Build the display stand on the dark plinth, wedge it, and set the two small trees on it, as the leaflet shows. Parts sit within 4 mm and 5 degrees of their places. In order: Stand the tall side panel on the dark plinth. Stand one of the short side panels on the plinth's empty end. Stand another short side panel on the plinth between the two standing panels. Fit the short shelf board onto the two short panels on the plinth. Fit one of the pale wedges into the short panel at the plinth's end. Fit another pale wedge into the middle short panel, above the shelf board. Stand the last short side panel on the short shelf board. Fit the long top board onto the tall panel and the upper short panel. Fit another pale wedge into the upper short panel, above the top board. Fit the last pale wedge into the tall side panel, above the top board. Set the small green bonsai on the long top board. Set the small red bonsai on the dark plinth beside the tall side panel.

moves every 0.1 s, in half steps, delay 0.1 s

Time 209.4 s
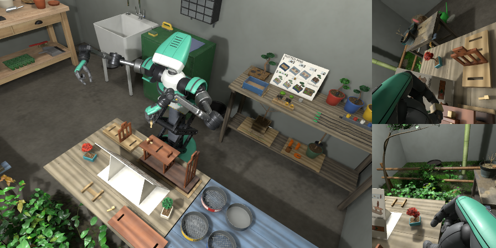C544 R368729567550574454434498425014t515526624i515568626m506543574r490540566l479539559e388747668 L474753508500598480600501503000t515463624i516441625m506456567r491460559l480462555e570751515

B493524484
B492528481
B491532477
B490537474
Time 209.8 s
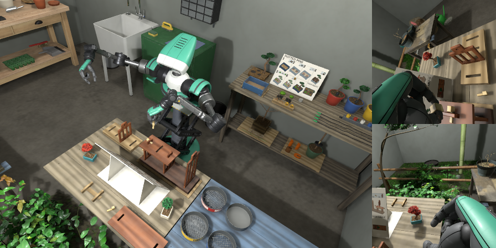C544 R375729570548574452431498428014t515526624i515568626m506543574r490540566l479539559e399747670 L478753506499598480600501499000t515463624i516441625m506456567r491460559l480462555e573751509

B489541471
B488545469
B488548466
B487551464
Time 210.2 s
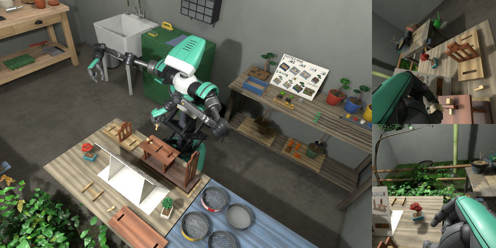C544 R386729574544574448425498433014t515526624i515568626m506543574r490540566l479539559e418747673 L484753503498598480600501491000t515463624i516441625m506456567r491460559l480462555e579751498

B486553462
B485556461
B485558460
B485560458
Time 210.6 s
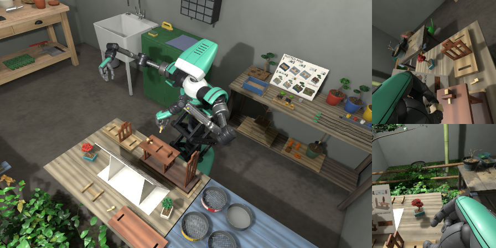C544 R401729580538574444419498442014t515526624i515568626m506543574r490540566l479539559e444747674 L491753498495598480598501481000t515463624i516441625m506456567r491460559l480462555e585751483

B485561457
B484562456
B484563457
B484563456
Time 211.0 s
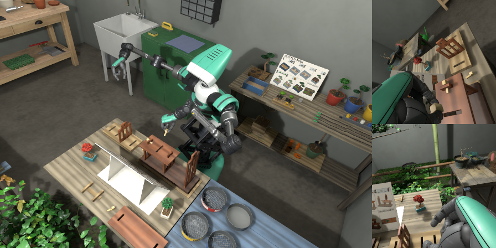C544 R419729583531574440412498452014t515526624i515568626m506543574r490540566l479539559e473747672 L499753491493598481595501469000t515463624i516441625m506456567r491460559l480462555e590751465

B484563456
B484561457
B485560458
B485559459
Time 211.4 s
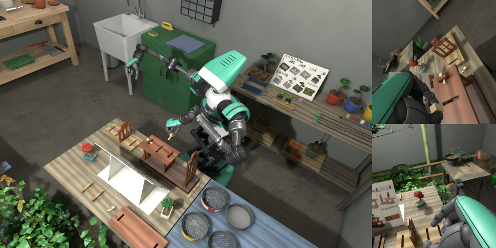C544 R439729584523574437407498463014t515526624i515568626m506543574r490540566l479539559e503747666 L506753483491598482590501457000t515463624i516441625m506456567r491460559l480462555e593751446

B485558460
B486555462
B487552463
B487549465
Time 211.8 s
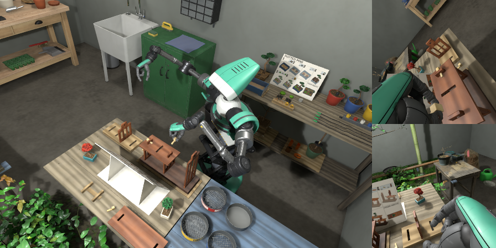C544 R456729583516574434404498474014t515526624i515568626m506543574r490540566l479539559e529747657 L512753475489598483585501447000t515463624i516441625m506456567r491460559l480462555e594751428

B487546468
B489542471
B490539473
B491535475
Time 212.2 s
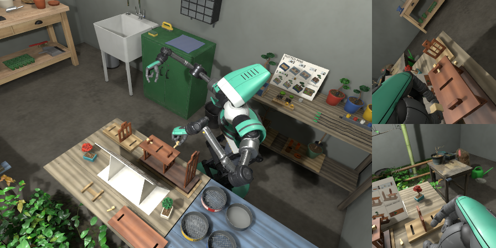C544 R470729581510574433401498483014t515526624i515568626m506543574r490540566l479539559e550747648 L516753468487598484580501440000t515463624i516441625m506456567r491460559l480462555e593751414

B491530478
B493525482
B494521486
B495517489
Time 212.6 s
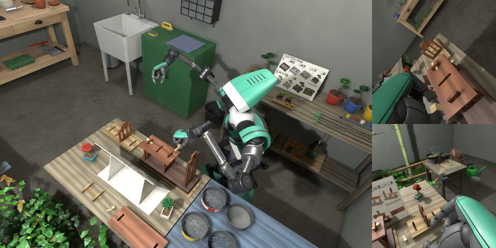C544 R480729579505574433401498489014t515526624i515568626m506543574r490540566l479539559e563747641 L518753464486598485576501435000t515463624i516441625m506456567r491460559l480462555e592751405

B496511492
B498506495
hold
hold
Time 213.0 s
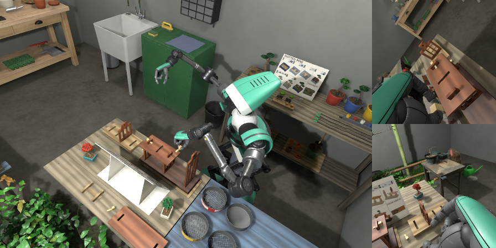C544 R483729577504574433400498492014t515526624i515568626m506543574r490540566l479539559e568747637 L519753461486598486574501433000t515463624i516441625m506456567r491460559l480462555e591751401

hold
hold
hold
hold
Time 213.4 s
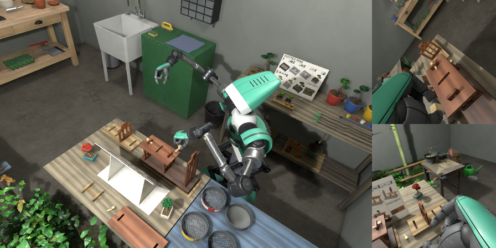C544 R483729578504574433400498492014t515526624i515568626m506543574r490540566l479539559e568747637 L518753462486598486574501433000t515463624i516441625m506456567r491460559l480462555e591751401

hold
hold
L500504500500510500500
L501510498500520500500
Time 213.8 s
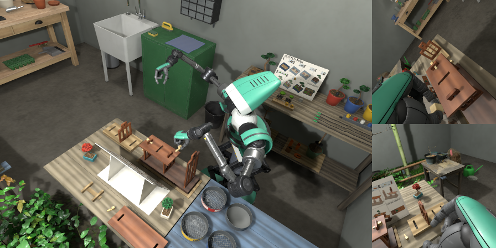C544 R483729578504574433400498492014t515526624i515568626m506543574r490540566l479539559e568747637 L518753462486598486574501432000t515463624i516441625m506456567r491460559l480462555e591751401

L499516497503530499500
L499520497503536499500
L499520497503538499500
L499520497501538498500
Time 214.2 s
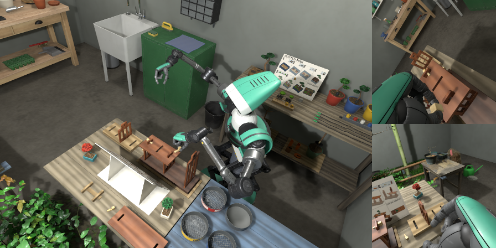C544 R483729578504574433400498492014t515526624i515568626m506543574r490540566l479539559e568747637 L518757462483598490557501418000t515463624i516441625m506456567r491460559l480462555e592753400

L499520497501540498500
L499522497503540499500
L497522497503540499500
L496520499503540499500
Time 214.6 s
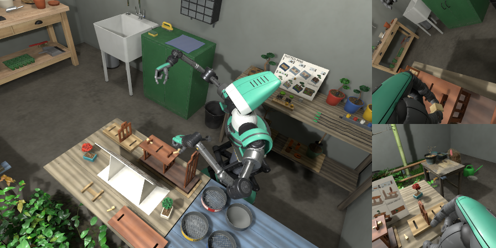C544 R483729578504574433400498492014t515526624i515568626m506543574r490540566l479539559e568747637 L518761461482598496533502405000t515463624i516441625m506456567r491460559l480462555e591756401

L498520499501540498500
L498522499501540498500
L499522497501540498500
L497520497502540501500e481506513
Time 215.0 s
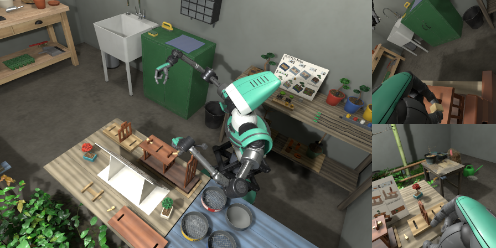C544 R483729578504574433400498492014t515526624i515568626m506543574r490540566l479539559e568747637 L517765461483598501505502400000t515463624i516441625m506456567r491460559l480462555e587759403

L497520497502538501500e481504513
L499520497501540498500
L499520497501540498500
L496520499501540498500
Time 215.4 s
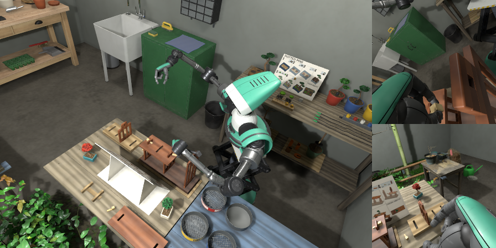C544 R483729578504574433400498492014t515526624i515568626m506543574r490540566l479539559e568747637 L517770461484599507477503403000t515463624i516441625m506456567r491460559l480462555e583761406

L496520499501538498500
L497520497501538498500
L497520497503536499500e480492517
L496520499502532501500e484486511
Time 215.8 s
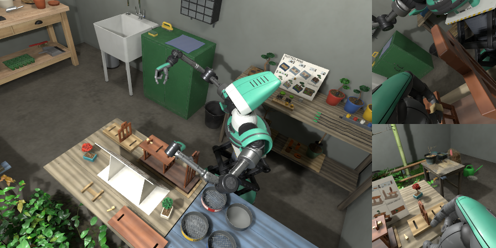C544 R483729578504574433400498492014t515526624i515568626m506543574r490540566l479539559e568747637 L516774461488599512451505413000t515463624i516441625m506456567r491460559l480462555e577762411

L492526504500522500500e485492512
L489532509500512500500e487504513
L489524507
hold
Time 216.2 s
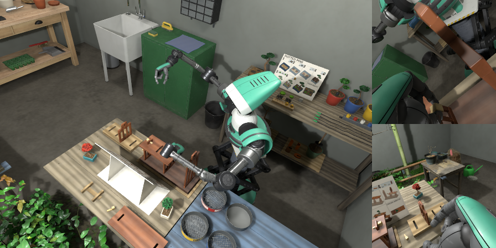C544 R483729578504574433400498492014t515526624i515568626m506543574r490540566l479539559e568747637 L514780462490598514440505421000t515463624i516441625m506456567r491460559l480462555e574761414

L500500500
hold
hold
L501500504501500503500
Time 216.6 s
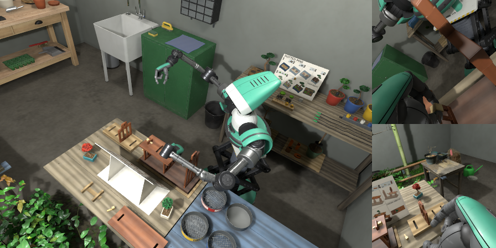C544 R483729578504574433400498492014t515526624i515568626m506543574r490540566l479539559e568747637 L514780462490598514440505420000t515463624i516441625m506456567r491460559l480462555e574761414

L500502506501500504500
L501502509502498507500
L499502508502498507500
L495502509
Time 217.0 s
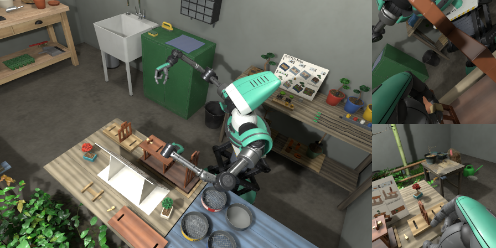C544 R483729578504574433400498492014t515526624i515568626m506543574r490540566l479539559e568747637 L514781463486598515440504420000t515463624i516441625m506456567r491460559l480462555e575762413

L491502510
L489500509
L491500510
L494500504
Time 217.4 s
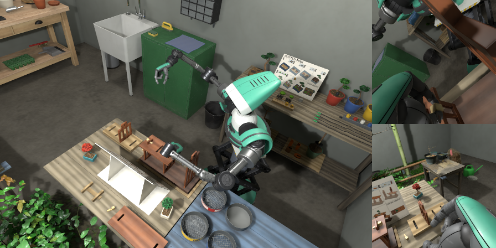C544 R483729578504574433400498492014t515526624i515568626m506543574r490540566l479539559e568747637 L511781465485598515440504420000t515463624i516441625m506456567r491460559l480462555e574762414

hold
hold
hold
L491498508
L483498513
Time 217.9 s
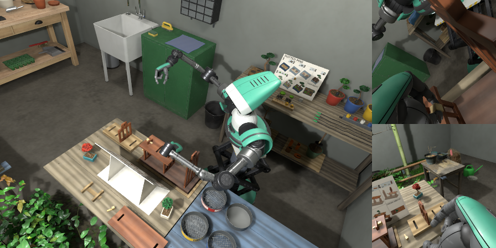C544 R483729578504574433400498492014t515526624i515568626m506543574r490540566l479539559e568747637 L511781465485598515440503420000t515463624i516441625m506456567r491460559l480462555e573762415

L479498518
L480498515
L488500511
hold
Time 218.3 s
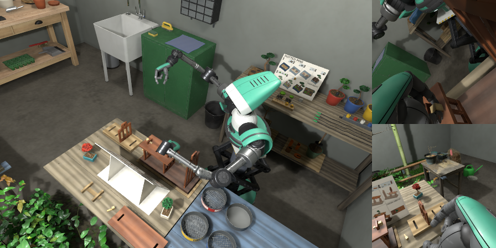C544 R483729578504574433400498492014t515526624i515568626m506543574r490540566l479539559e568747637 L507781468485598515440504420000t515463624i516441625m506456567r491460559l480462555e570761418

hold
hold
L497498501
L494498504
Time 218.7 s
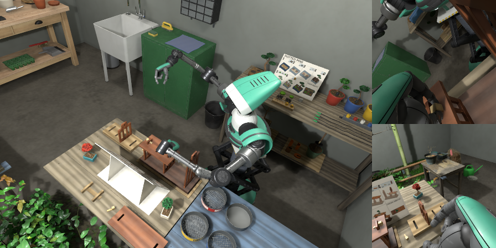C544 R483729578504574433400498492014t515526624i515568626m506543574r490540566l479539559e568747637 L507781469485598515440504420000t515463624i516441625m506456567r491460559l480462555e569761419

hold
hold
hold
Rt500498501i500502500m500500501
Rt500491502i500511502m500501512r500499505l500500501
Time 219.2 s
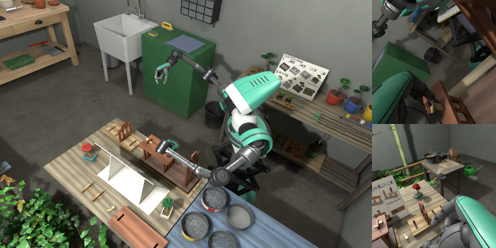C544 R483729578504574433400498492015t515526624i515568626m506543574r490540566l479539559e568747637 L506781469485598515440504420000t515463624i516441625m506456567r491460559l480462555e569761420

Rt500478502i500524501m499510532r499501524l501498514
Rt500468499i504530499m498538546r496528550l499510538
Rt501471497i504524497m498559537r496557549l494542547
Ri504514497m499552518r498559529l492562529
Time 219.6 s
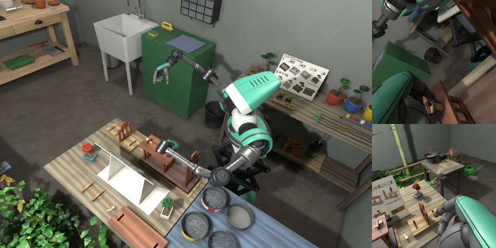C544 R483729578504574433400498492065t515500626i517596627m504564616r488550606l479540587e568747637 L506781469485598515440504420000t515463624i516441625m506456567r491460559l480462555e569761420

Ri503506498m500525502r501536507l494551506
Ri502503499m500510499r501516498l499525495
Rr500509499l501509496
Rr500507499l500506497
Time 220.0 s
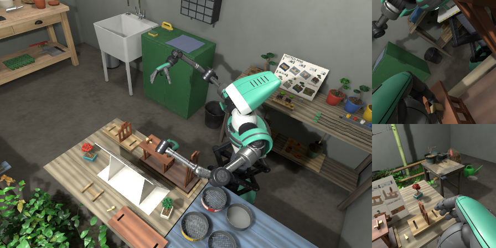C544 R483729578504574433400498492096t515488623i521606624m504604625r488601622l472600605e568747637 L506781469485598515440504420000t515463624i516441625m506456567r491460559l480462555e569761420

hold
hold
hold
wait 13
Rt500508501i500491501m500495500r500496500l500497502 Lt502485494i503516494l500500501
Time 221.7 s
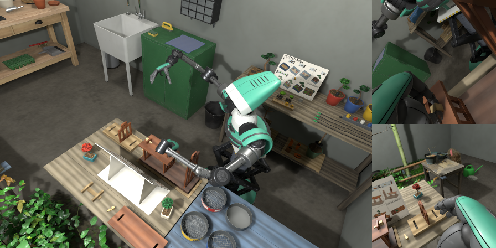C544 R483729578504574433400498492096t515488623i521606624m504606625r488607622l472604602e568747637 L506781469485598515440504420000t515463624i516441625m506456567r491460559l480462555e569761420

Rt500514501i500486501m500489500r500491500l500493504 Lt500496499i500504499l500500501
Rt499515501i500485501m500487501r500489500l501491504 Lt500501500i500499500l501500500
Rt499512500i500487500m500487500r500489500l501491504 Lt500501500i499499500l501500500
Rt500512500i500487500m500488500r500489500l500492503 Lt500502500i500498500
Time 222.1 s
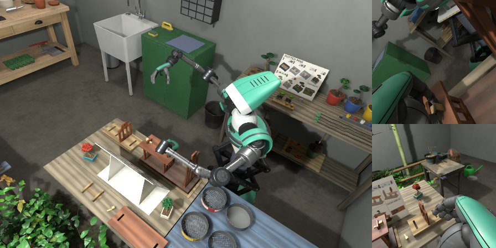C544 R483729578504574433400498492075t515502624i521591625m504594625r488597622l472596606e568747637 L506781469485598515440504420003t515465624i516439626m506456567r491460559l480462555e569761420

Rt500513500i500488500m500488500r500489500l500491502 Lt500502500i500498500
Rt500513500i500488500m500488500r500489500l500488501 Lt500508500i500493500m500500502r500500502l500500501
Rt500511500i500488500m500488500r500488500l500487500 Lt500509500i499494500m500501503r500500503
Rt500509500i500495500m500488500r500488500l500488500 Lt500506500i499496500m500500505r500500504l500500501
